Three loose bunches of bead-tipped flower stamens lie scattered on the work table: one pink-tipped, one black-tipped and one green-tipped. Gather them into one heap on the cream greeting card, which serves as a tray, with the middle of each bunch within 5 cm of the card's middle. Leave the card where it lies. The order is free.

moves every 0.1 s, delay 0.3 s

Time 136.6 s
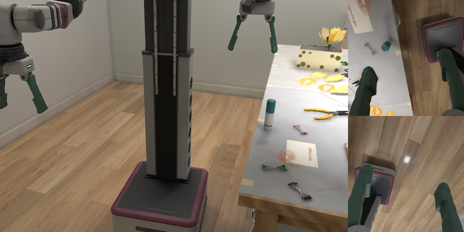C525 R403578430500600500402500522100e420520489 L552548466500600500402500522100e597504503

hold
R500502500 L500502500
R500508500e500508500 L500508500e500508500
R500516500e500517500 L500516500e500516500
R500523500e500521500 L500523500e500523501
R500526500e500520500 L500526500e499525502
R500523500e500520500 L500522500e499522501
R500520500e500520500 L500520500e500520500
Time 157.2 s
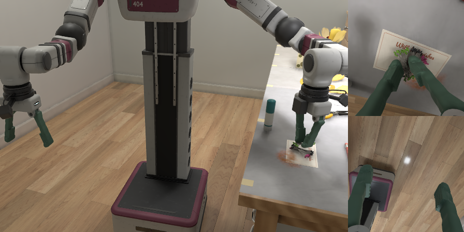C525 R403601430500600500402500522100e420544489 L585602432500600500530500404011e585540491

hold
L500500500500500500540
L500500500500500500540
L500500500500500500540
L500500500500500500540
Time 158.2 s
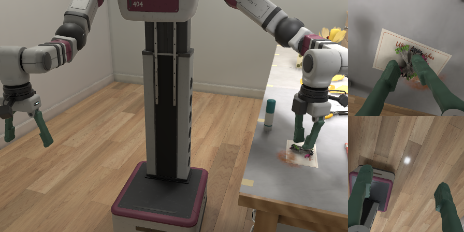C525 R403601430500600500402500522100e420544489 L584602432500600500530500404025e585540491

L497464506
L495459509
L494459511
L494461511
L495470510
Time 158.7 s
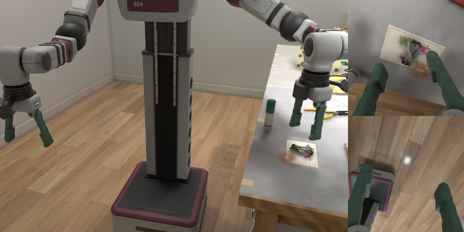C525 R403601430500600500402500522100e420544489 L584591433500600500529500404069e589535493

L497480507
L499491503
hold
L500500500
hold
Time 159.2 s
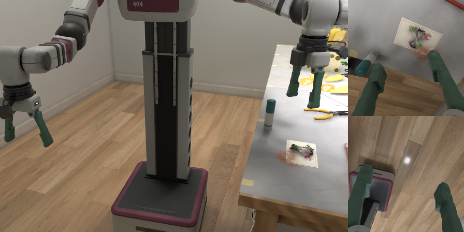C525 R403601430500600500402500522100e420544489 L581573439500600500530500404070e595524496

hold
hold
hold
hold
hold
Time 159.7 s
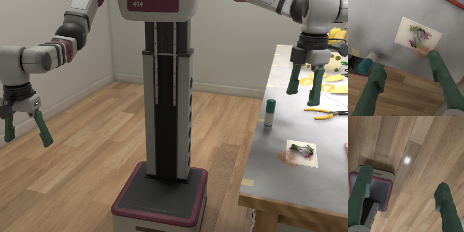C525 R403601430500600500402500522100e420544489 L581572439500600500530500404070e596523496

hold
hold
hold
hold
hold
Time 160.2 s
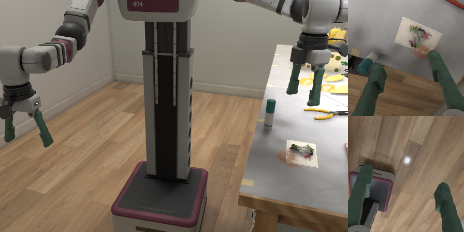C525 R403601430500600500402500522100e420544489 L581572439500600500530500404070e596523496

done
